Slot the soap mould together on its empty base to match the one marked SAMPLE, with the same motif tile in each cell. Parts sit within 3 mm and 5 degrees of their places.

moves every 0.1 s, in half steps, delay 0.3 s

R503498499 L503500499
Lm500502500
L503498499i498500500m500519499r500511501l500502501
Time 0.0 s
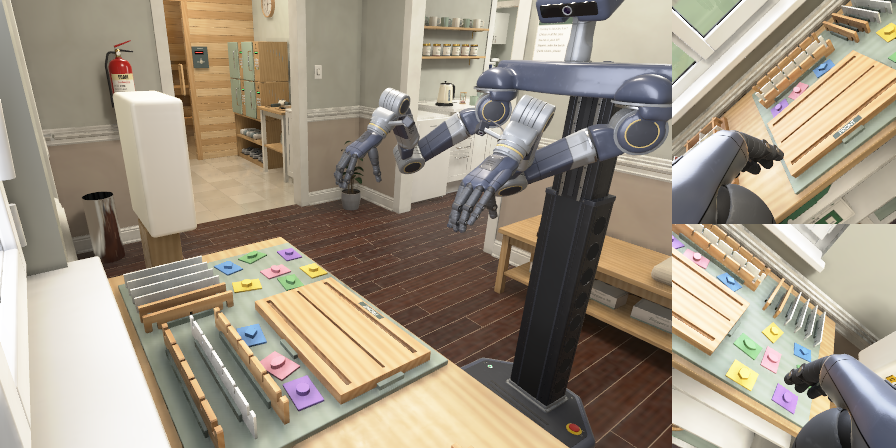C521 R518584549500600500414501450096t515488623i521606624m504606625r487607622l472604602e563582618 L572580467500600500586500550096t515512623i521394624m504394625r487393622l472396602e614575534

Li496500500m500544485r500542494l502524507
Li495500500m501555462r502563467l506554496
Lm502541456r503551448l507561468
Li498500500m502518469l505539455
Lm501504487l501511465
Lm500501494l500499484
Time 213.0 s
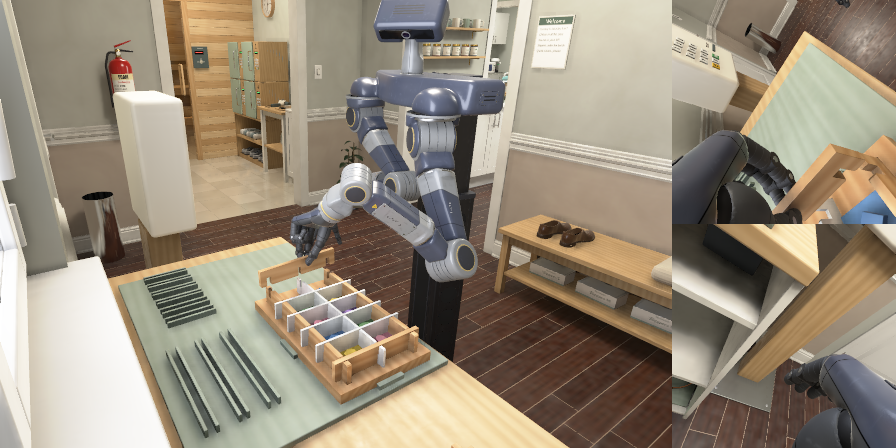C521 R490663615500600500406500467096t515488623i521606624m504606625r487607622l472604602e550592564 L484613485472594481555500417006t515464624i523443626m506443626r490460560l480462554e568612481

hold
L502504504502502504500
L503510505502506508500
L503512505
L502512504
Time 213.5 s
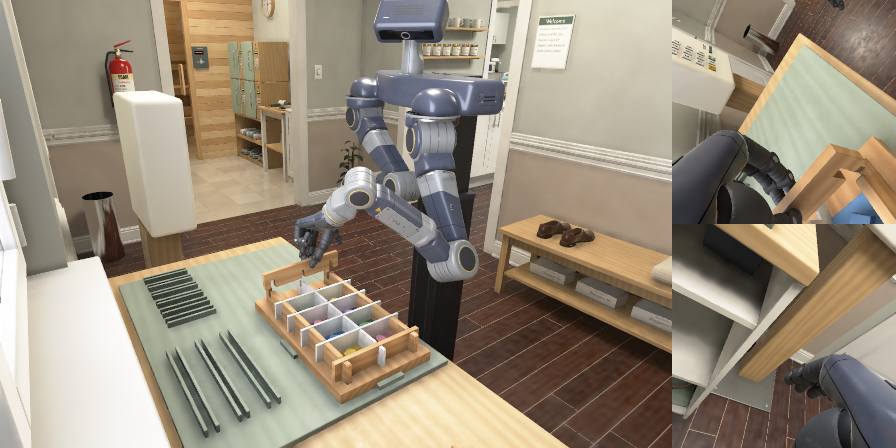C521 R490663615500600500406500467096t515488623i521606624m504606625r487607622l472604602e550592564 L485615485471594482554501416006t515464624i523443626m506443626r490460560l480462554e569613483

L501516502
L501518502
L501516502
L502512504
L502510504
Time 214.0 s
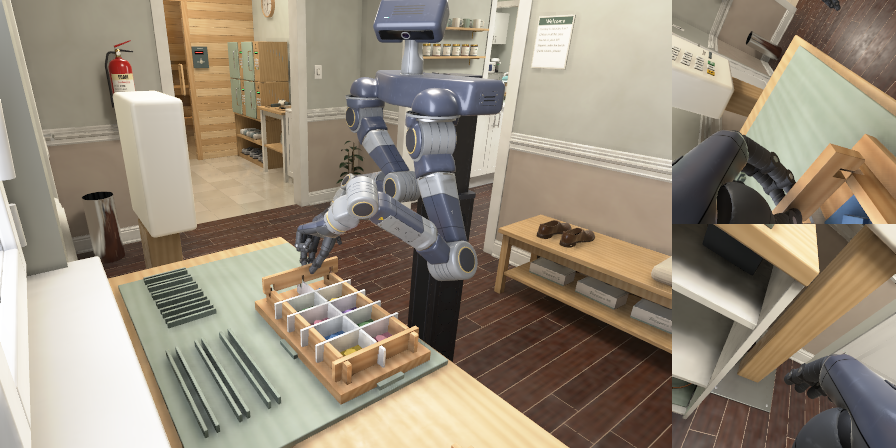C521 R490663615500600500406500467096t515488623i521606624m504606625r487607622l472604602e550592564 L485619485468593483553502415006t515464624i523443626m506443626r490460560l480462554e570616488

L501510502
L501512502
L502514504
L502512504
L501512502
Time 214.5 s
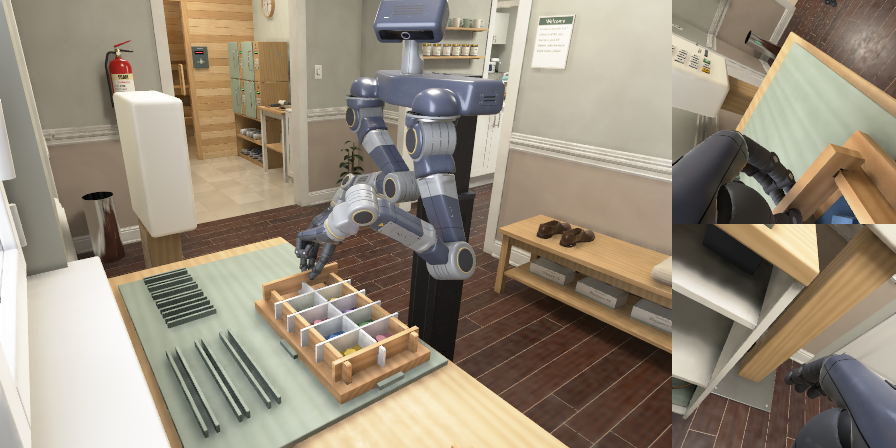C521 R490663615500600500406500467096t515488623i521606624m504606625r487607622l472604602e550592564 L485623485468593483553502415006t515464624i523443626m506443626r490460560l480462554e570617492

L501510502
L502508504
hold
hold
hold
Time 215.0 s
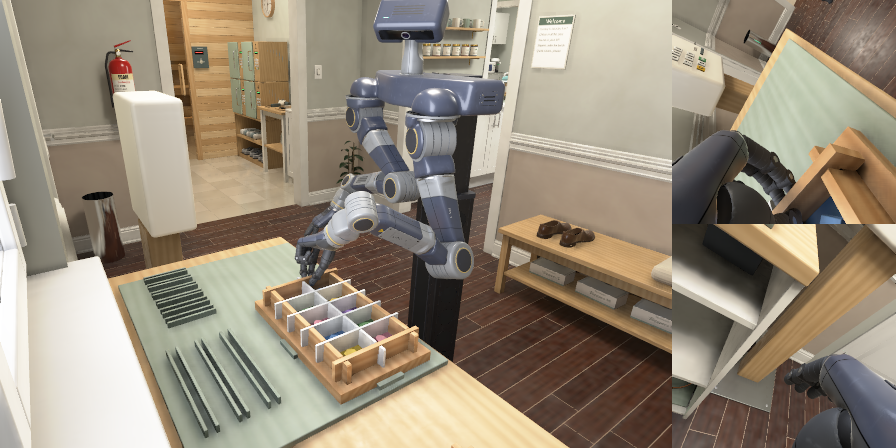C521 R490663615500600500406500467096t515488623i521606624m504606625r487607622l472604602e550592564 L485627486468593483553502415006t515464624i523443626m506443626r490460560l480462554e570618496

Lt500497499i500501499m500502499
Lt499500500i500501500m500501500
Lt500501500i500498500m500498500
Lt500503500i500497500m500497500
Lt500504500i500496500m500496500
Lt500508500i500492500m500491500r500500501l500500501
Lt500515500i500485500m500484500r500500502l500500502
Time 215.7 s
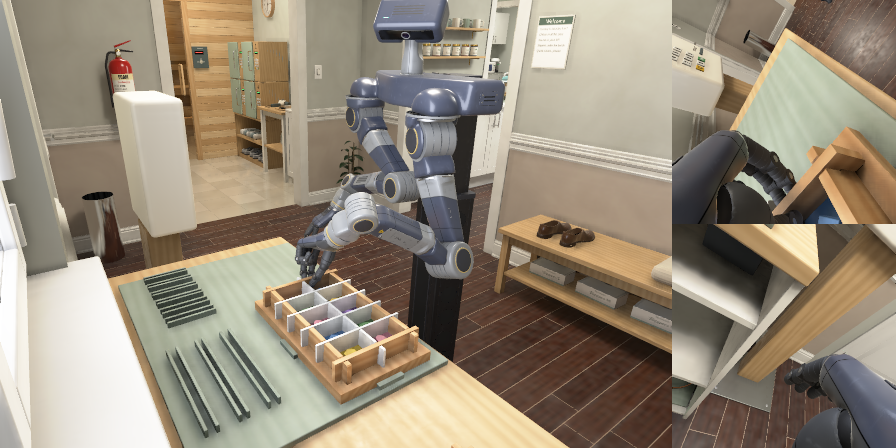C521 R490663615500600500406500467096t515488623i521606624m504606625r487607622l472604602e550592564 L485627486468593483553502415010t515466624i523441625m506441626r490460560l480462554e570618496

Lt500521500i500479500m500479500r500499503l499499504
Lt500522500i500478500m500478500r500499503
Li500485500m500485499r500500502l500499503
Lr500500502
hold
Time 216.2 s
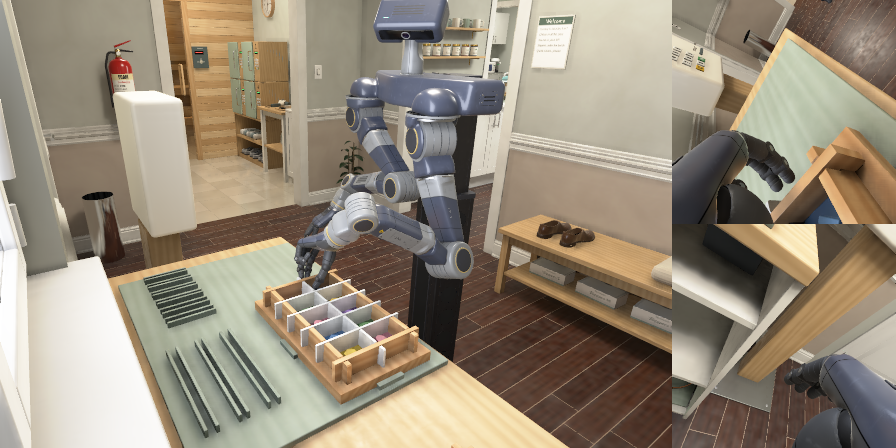C521 R490663615500600500406500467096t515488623i521606624m504606625r487607622l472604602e550592564 L485627486468593483553502415055t514488625i524418626m507418626r490459563l478461558e570618496

Lr500500502
Lr500501501
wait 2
L503496501
L503492501
L501476502
L501454502
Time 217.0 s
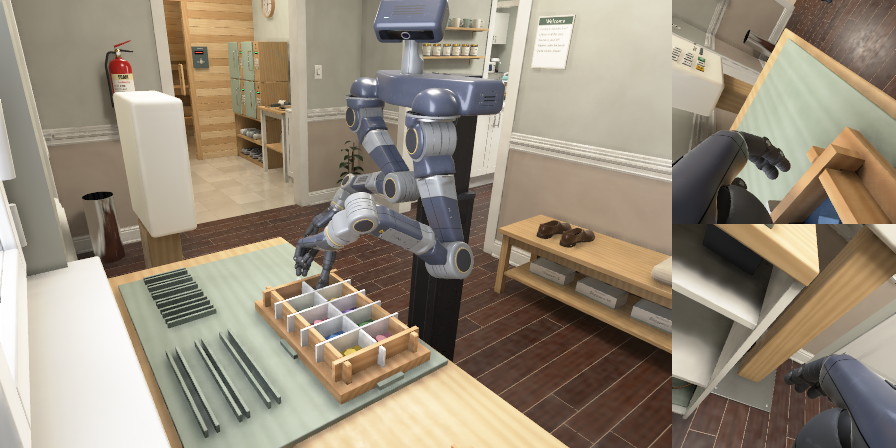C521 R490663615500600500406500467096t515488623i521606624m504606625r487607622l472604602e550592564 L485626485468593483553502415071t514496624i524411626m507410625r490460566l479461559e570618496

L510432497503492496500
L521416488509480491500e497462426
L535416476512472487500
L550430466513470485500
L560444459513468485500e536456455
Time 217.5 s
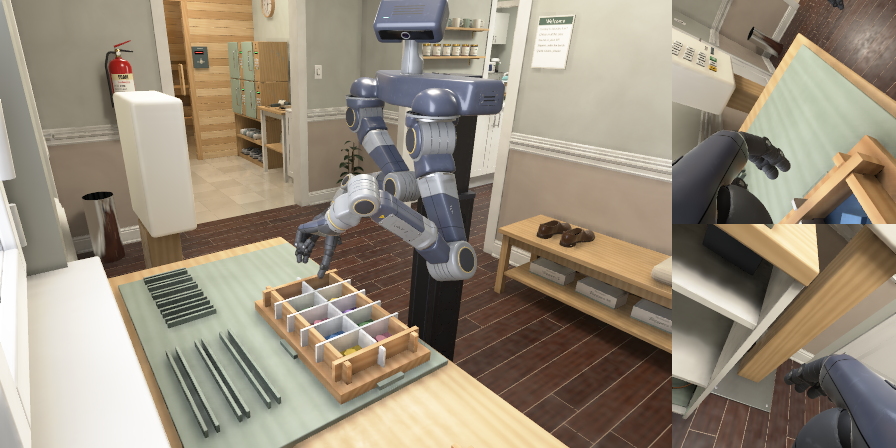C521 R490663615500600500406500467096t515488623i521606624m504606625r487607622l472604602e550592564 L487612484473595483559503419071t514496624i524411626m507410625r490460566l479461559e570613483

L566452454513468485500e548454463
L568458453511470486500e541464475
L564462454510476488500e533472481
L547470468507484492500
L521486488
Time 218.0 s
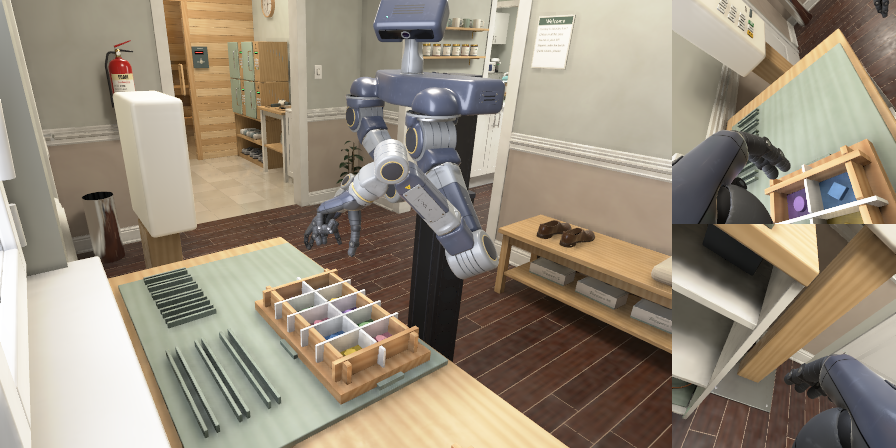C521 R490663615500600500406500467096t515488623i521606624m504606625r487607622l472604602e550592564 L504597472490599489580501440071t514496624i524411626m507410625r490460566l479461559e578602471

L504496500499498498500
hold
hold
hold
hold
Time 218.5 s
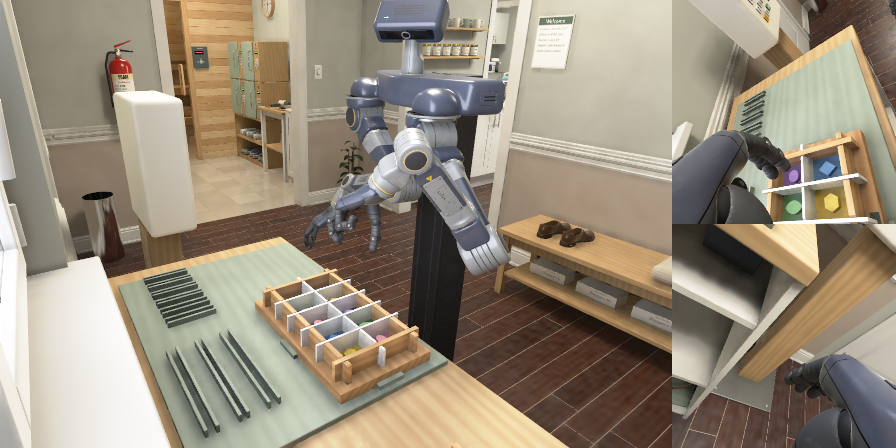C521 R490663615500600500406500467096t515488623i521606624m504606625r487607622l472604602e550592564 L510593467495599492585500447071t514496624i524411626m507410625r490460566l479461559e581599469

hold
hold
hold
hold
hold
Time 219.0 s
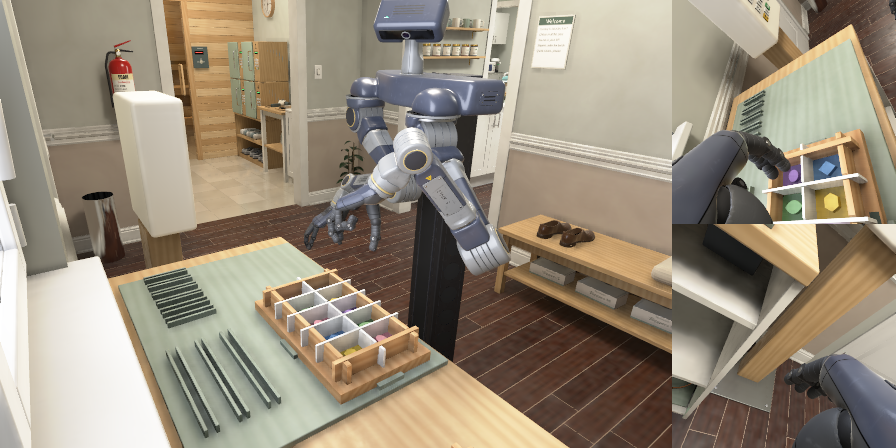C521 R490663615500600500406500467096t515488623i521606624m504606625r487607622l472604602e550592564 L510593467495599491585500447071t514496624i524411626m507410625r490460566l479461559e581599469

hold
hold
hold
hold
hold
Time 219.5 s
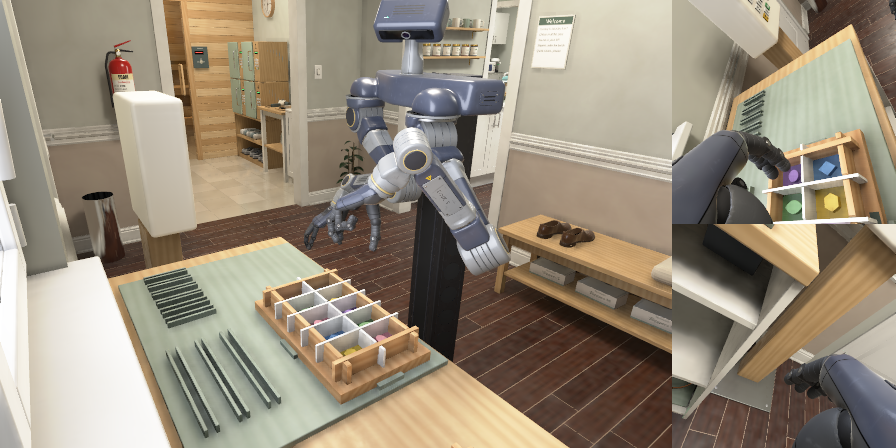C521 R490663615500600500406500467096t515488623i521606624m504606625r487607622l472604602e550592564 L510593467495599491585500447071t514496624i524411626m507410625r490460566l479461559e581599469

done
